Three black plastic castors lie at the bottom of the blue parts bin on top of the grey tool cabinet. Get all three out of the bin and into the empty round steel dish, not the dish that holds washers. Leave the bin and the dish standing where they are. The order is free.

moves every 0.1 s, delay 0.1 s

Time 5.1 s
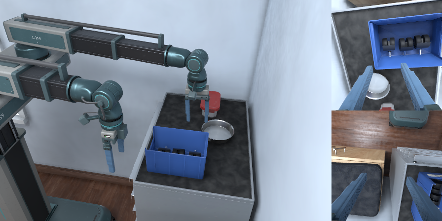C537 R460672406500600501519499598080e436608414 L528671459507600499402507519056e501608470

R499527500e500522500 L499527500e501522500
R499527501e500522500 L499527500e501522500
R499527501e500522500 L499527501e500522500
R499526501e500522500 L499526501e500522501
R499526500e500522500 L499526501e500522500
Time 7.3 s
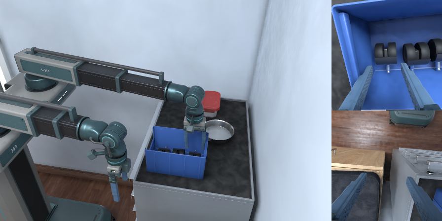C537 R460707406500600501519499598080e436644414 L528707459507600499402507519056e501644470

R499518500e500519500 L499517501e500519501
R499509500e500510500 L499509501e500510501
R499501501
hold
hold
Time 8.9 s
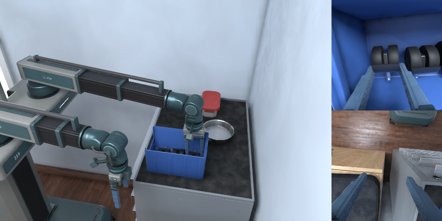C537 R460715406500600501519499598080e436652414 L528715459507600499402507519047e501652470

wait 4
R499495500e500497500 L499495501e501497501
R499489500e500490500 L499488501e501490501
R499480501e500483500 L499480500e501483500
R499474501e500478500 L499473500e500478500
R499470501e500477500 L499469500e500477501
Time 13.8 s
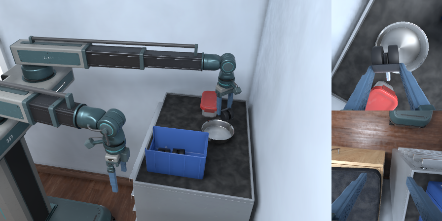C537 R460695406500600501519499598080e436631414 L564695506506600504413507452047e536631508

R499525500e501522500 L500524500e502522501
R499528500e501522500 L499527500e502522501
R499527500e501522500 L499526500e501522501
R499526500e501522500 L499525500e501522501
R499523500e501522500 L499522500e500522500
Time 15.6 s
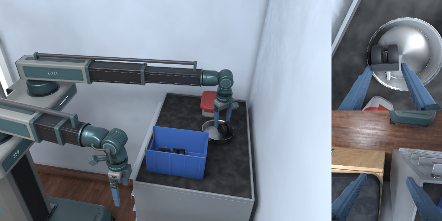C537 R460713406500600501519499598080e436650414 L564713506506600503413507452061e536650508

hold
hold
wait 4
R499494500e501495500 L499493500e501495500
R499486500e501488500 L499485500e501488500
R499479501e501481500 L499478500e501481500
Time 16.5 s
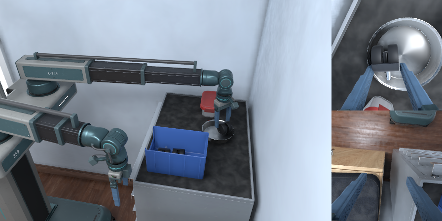C537 R460712406500600501519499598080e436649414 L564712506506600503413507452052e536649508

R499476501e501479500 L499475501e501479500
R499479500e501480500 L499478501e501480500
R499486500e501487500 L499485500e501487500
hold
hold
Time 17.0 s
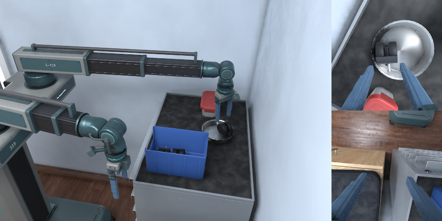C537 R459702406500600501519499598080e436639414 L564702506506600503413507452052e536639508

hold
hold
L499496495499502492500
L498494490498503484500
L493490485498504482500
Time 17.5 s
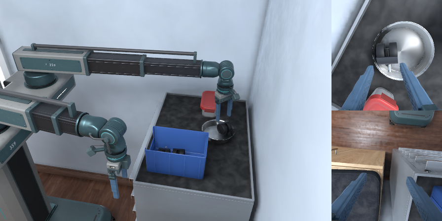C537 R460702406500600501519499598080e436639414 L565702505510599502412510453052e533639508

L490488481498505482504
L486485477497506482500
L483483474497507482500
L480481473497507483500
L477479471497508483500
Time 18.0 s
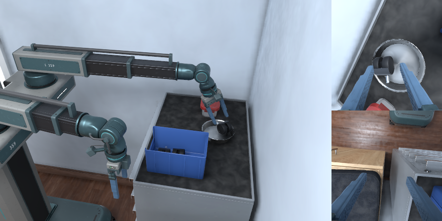C537 R460702406500600501519499598080e436639414 L559696494543590495416537460053e508639502

L475478469497508483500
L474477468497509484500
L473476468498510484500
L472477468500510486500
L469487470502510492500
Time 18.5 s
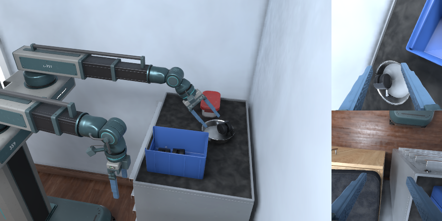C537 R460702406500600501519499598080e436639414 L546685477566573482426560471056e480639496

L466498474504510499500
L464510479506509506500
L463518485508508512500
L464522489509508515500
L465521493509507516500
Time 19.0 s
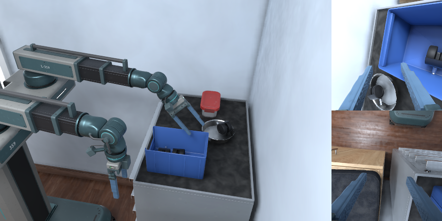C537 R460702406500600501519499598080e436639414 L527687464561576477421561490056e466639488

L465520496508506516500
L466517499508506516500
L469515501508505517500
L471513503509505517500
L473510504509504517500
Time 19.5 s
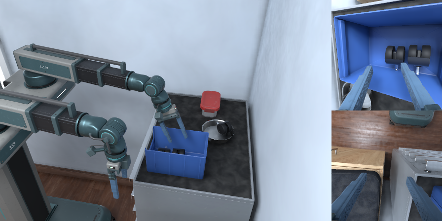C537 R460702406500600501519499598080e436639414 L510698462534593485407535507056e465639482

L474507505508504517500
L477505506508503517500
L481502506507502516500
L489500504504502510500
L496498502502501504500
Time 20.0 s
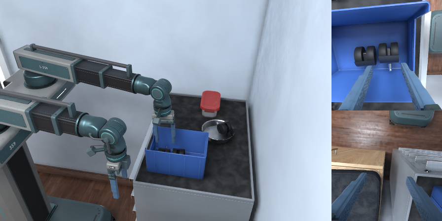C537 R460702406500600501519499598080e436639414 L497702464504600498401504517056e472639476

L498498501
hold
L499499500
R499503500e500505500 L500503500e500505500
R499512500e500513500 L500512500e500513500
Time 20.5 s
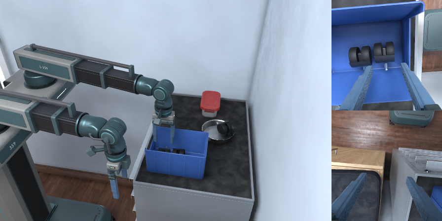C537 R460702406500600501519499598080e436639414 L496702465500600500402500518056e473639476

R499520501e500520500 L499520501e500520501
R500523501e500523500 L499523501e500523501
R499521501e500522500 L499521500e500522500
R499516500e500518500 L499516500e500518500
R499507500e500509500 L499507500e500509500
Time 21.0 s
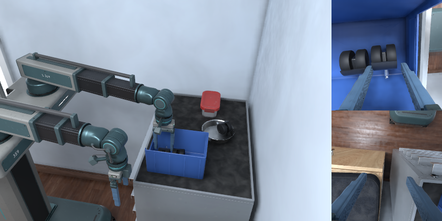C537 R460713406500600501519499598080e436649414 L496713465500600500402500518056e474649476

hold
hold
L499498501500500500460
L499498501500500500460
L499499501500500500460
hold
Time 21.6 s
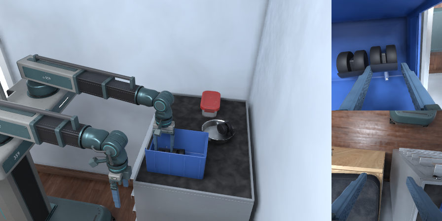C537 R460714406500600501519499598080e436652414 L496714465500600500402500518056e474652476

hold
L499499500500500500490
L499498500500500500490
L499499500500500500490
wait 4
R499497501 L499497501
R499491501e500493500 L499491501e500493501
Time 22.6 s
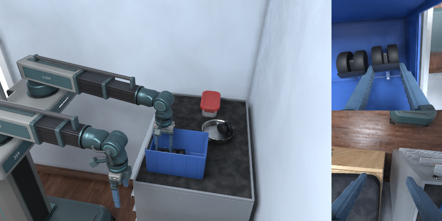C537 R460714406500600501519499598080e436652414 L496714465500600500402500518047e474652475

R499483501e500485500 L499483501e500485501
R499476500e500480500 L499476500e500480501
R499471500e500478500 L499471500e500478501
R499469500e500478500 L499469500e500478501
R499470501e500478500 L499469501e499478501
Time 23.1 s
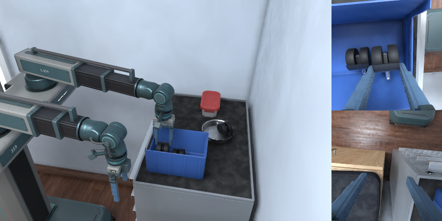C537 R460705406500600501519499598080e436643414 L496705465500600500402500518047e474643476

R499470501e500478500 L499470501e499478501
R499472501e500478500 L499472501e500478501
R499478500e500479500 L499477500e500479501
R499487500
hold
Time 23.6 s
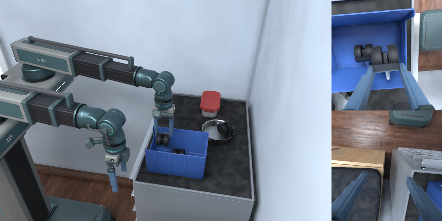C537 R460693406500600501519499598080e436631414 L496693465500600500402500518047e474631476

hold
hold
R499498501
L500497500499500499500
L506497498496498493500
L513496494494496487500
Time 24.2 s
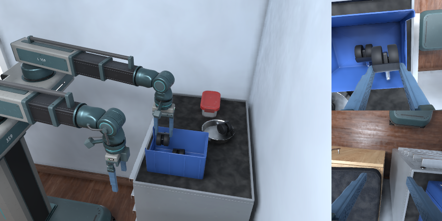C537 R460693406500600501519499598080e436630414 L496693465500600500402500518047e474630476

L517493492492495484500
L520491491491494484500
L522489491491493485500
L524487492491493485500
L525485493491492486500
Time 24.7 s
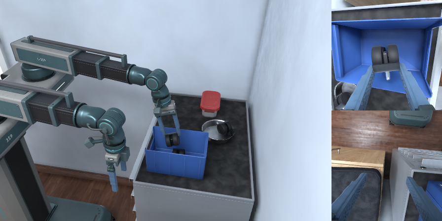C537 R460693406500600501519499598080e436630414 L506690460527595487404528506047e467630479

L526483495490490487500
L528482498489490488500
L528481501489489489500
L529482505489488490500
L530483509489487492500
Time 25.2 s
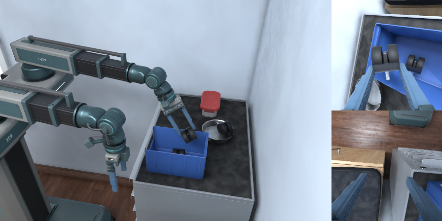C537 R460693406500600501519499598080e436630414 L521682458551583478414548482047e466630482

L530487514490486495500
L529492519490485499500
L527499521491485503500
L526505523493485507500
L524509524495486510500
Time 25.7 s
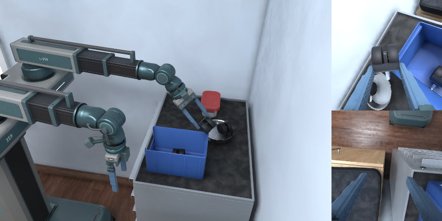C537 R460693406500600501519499598080e436630414 L538678466561576478426546451047e476630488

L522511524496486511500
L518512523497486512500
L516512523498487513500
L514512522499488514500
L512512521500489515500
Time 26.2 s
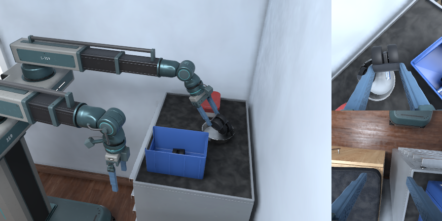C537 R460693406500600501519499598080e436630414 L550685478548587487434526430047e495630493

L509511519501490516500
L507510518501490516500
L505508516501491516500
L502506513502492517500
L498504511503493517500
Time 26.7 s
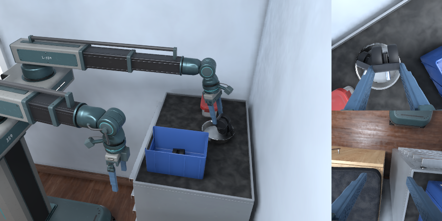C537 R460693406500600501519499598080e436630414 L555692488523597495444509418047e516630497

L496501510503495517500
L496499506502497511500
L498498502
hold
hold
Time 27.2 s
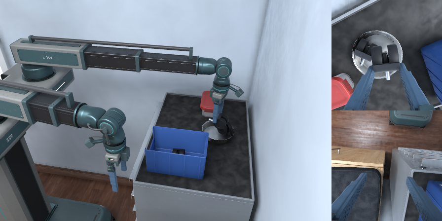C537 R460693406500600501519499598080e436630414 L554693492500600500450500413047e530630498

hold
hold
R499500500 L499499500
R499506500e500508500 L499505500e501508500
R499514500e500516500 L499514500e502516500
R499522501e500521500 L499521500e502521500
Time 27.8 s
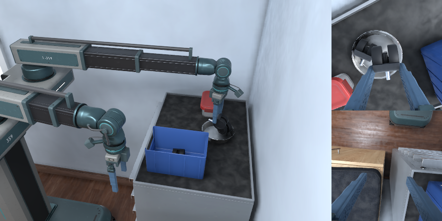C537 R460694406500600501519499598080e436631414 L554694492500600500450500414047e529631498

R499526501e500522500 L499526500e502522500
R499527500e500522500 L499526501e502522500
R499527500e500522500 L499526501e502522500
R499525500e500522500 L499524500e502522500
R499518501e500520500 L499518500e502520500
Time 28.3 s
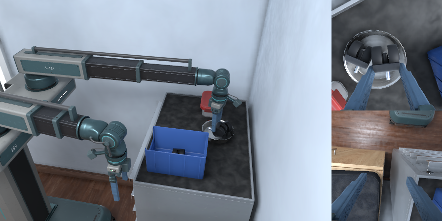C537 R460707406500600501519499598080e436644414 L554707492500600500450500414047e529644498

R499509500
hold
hold
hold
hold
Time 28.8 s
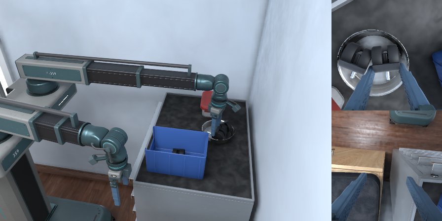C537 R460712406500600501519499598080e436649414 L554712492500600500450500414047e529649498

L499498500500500500514
R499499501 L499498500500500500506
hold
hold
hold
hold
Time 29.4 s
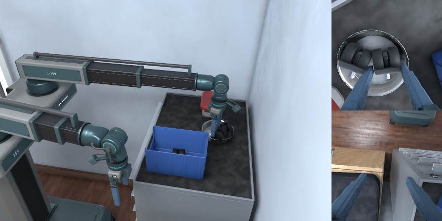C537 R460712406500600501519499598080e436649414 L554712492500600500450500414053e530649498

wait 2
R499497500
R499492500e500494500 L499492501e501494501
R499484500e500486500 L499483501e501486501
R499477500e500480500 L499477500e501480500
R499477500e500479500 L499476500e501479500
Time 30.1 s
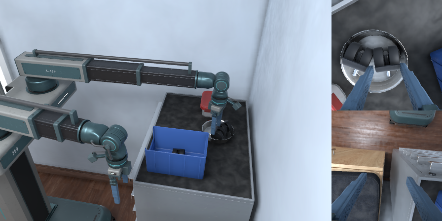C537 R460708406500600501519499598080e436646414 L554708492500600500450500414053e530646498

R499482500e500483500 L499481500e501483500
R499490501e500492500 L499490500e501492500
hold
hold
R499499500
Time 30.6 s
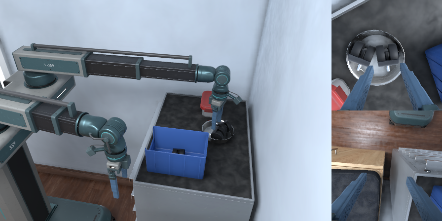C537 R460702406500600501519499598080e436639414 L554702492500600500450500414053e530639498

hold
L499498500500501499500
L501497500499502493500
L502496499497504486500
L500493498497506483500
L499491497498507483504
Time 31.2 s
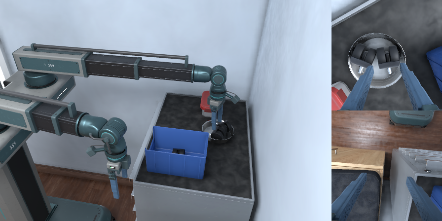C537 R460702406500600501519499598080e436639414 L555702492510599498447504415053e524639499

L497489495499507483500
L494487494499508483500
L491484492499509483500
L490483490499509483500
L489481488500509483500
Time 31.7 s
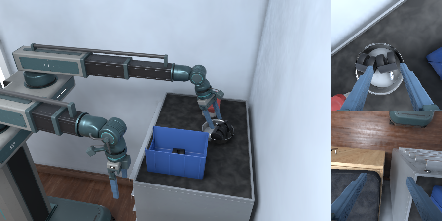C537 R460702406500600501519499598080e436639414 L553697489540591491439520424057e504639500

L488480485501509483500
L486479481502510484500
L484479478502511485500
L482481473503512486500
L480484470505514489500
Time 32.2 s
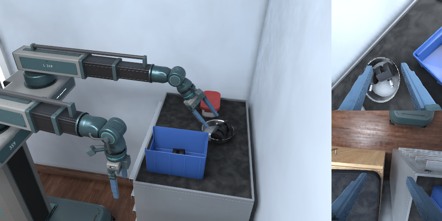C537 R460702406500600501519499598080e436639414 L546687480563576483435541436057e483639497

L478494470507514495500
L475504472509514501500
L475511477511514505500
L475514484511513507500
L476515488511512509500
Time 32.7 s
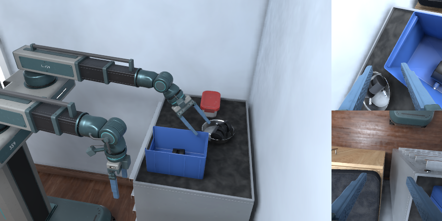C537 R460702406500600501519499598080e436639414 L534686464563575477424552462057e472639488

L477515492511512509500
L479515495511512510500
L480514499511511511500
L481513501511511511500
L481512503510511511500
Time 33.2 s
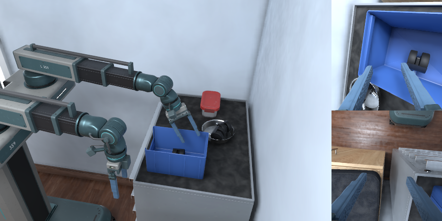C537 R460702406500600501519499598080e436639414 L523695460544588483410543491057e473639481

L482510504510510512500
L483509505509509513500
L485508506509508515500
L486506506508507515500
L491502504505505510500
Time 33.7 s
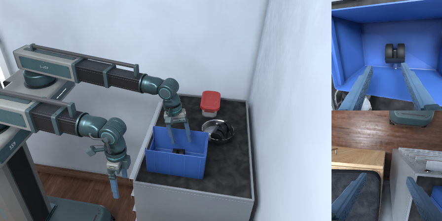C537 R460702406500600501519499598080e436639414 L514701462519598494403520514057e479639477

hold
hold
hold
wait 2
L500499501500500501500
hold
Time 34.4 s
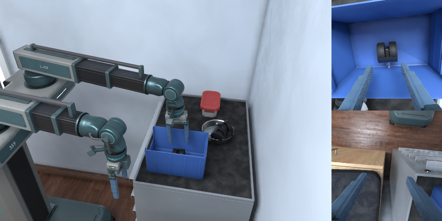C537 R460702406500600501519499598080e436639414 L512702463510599498402510519057e483639475

L500499500500500501500
hold
hold
hold
R499501500 L500501501
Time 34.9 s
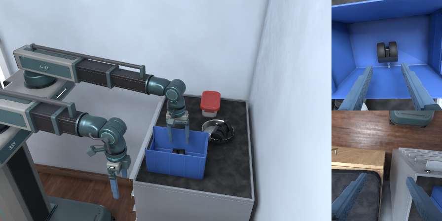C537 R460702406500600501519499598080e436639414 L512702463509600498402509519057e484639475

R499507500e500509500 L500507501e501509499
R499516501e500516500 L499516500e501516499
R499522501e500521500 L499521500e500521499
R499523501e500523500 L499523500e501523499
R499519500e500520500 L499519501e500520499
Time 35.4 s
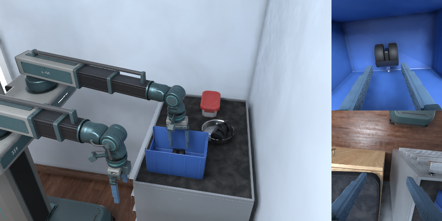C537 R460710406500600501519499598080e436646414 L512710463509600498402509519057e484646475

R499511500e500513500 L499511501e500513499
hold
R499498501
hold
hold
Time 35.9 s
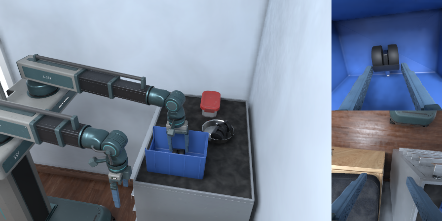C537 R459714406500600501519499598080e436651414 L512714463509600498402509519057e484651475

L499499500500500500460
L499499500500500500460
L499498500500500500460
L499498501500500500460
L499498501500500500490
L499498501500500500490
L499498501500500500490
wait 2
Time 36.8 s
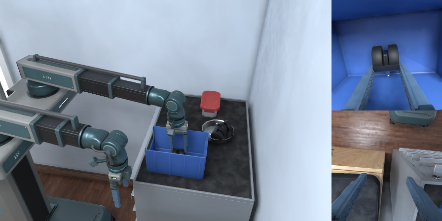C537 R460714406500600501519499598080e436651414 L512714463508600498402509519047e484651475

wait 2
R499497500 L499497500
R499491500e500493500 L499491500e500493499
R499483501e500484500 L499483500e500484499
R499475501e500480500 L499475501e500480500
R499470501e500478500 L499470501e499478500
R499470500e500478500 L499470501e499478500
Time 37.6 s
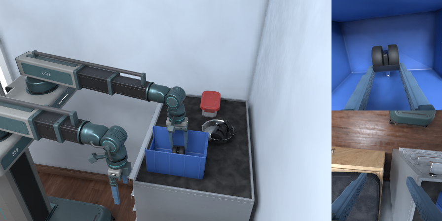C537 R460709406500600501519499598080e436646414 L512708463508600498402509519047e484646475

R499470500e500478500 L499470500e499478499
R499471500e500478500 L499470500e500478499
R499472501e500478500 L499472500e500478499
R499477501e500479500 L499477501e502479499
Re500488500 L499486501e501488499
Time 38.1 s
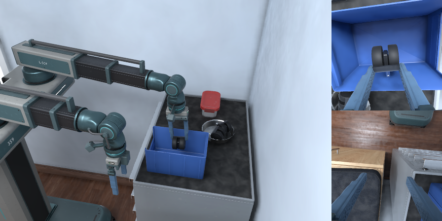C537 R460696406500600501519499598080e436633414 L512696463509600498402509519047e484633475

Le501497499
hold
hold
hold
L504495497498503493500
